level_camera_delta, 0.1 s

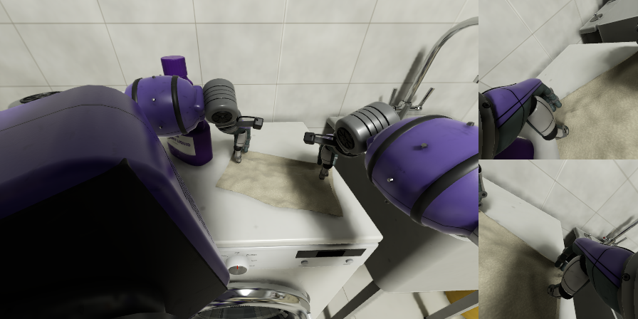R 230 327 401, 3 100 10, 30 -10 95, 40, tips 15 20 124, 21 74 126, 4 75 126, -12 75 121. L 7 328 472, 0 100 1, -30 1 -96, 40, tips 15 -19 124, 21 -75 125, 4 -74 125, -12 -75 122. Camera 1209, 0 60 80, 100 0 0

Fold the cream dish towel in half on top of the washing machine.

R496459490500500500501t500499500i500500500m500500500r500500500 L498459489500500500499t500500500i500500501m500500500r500500500
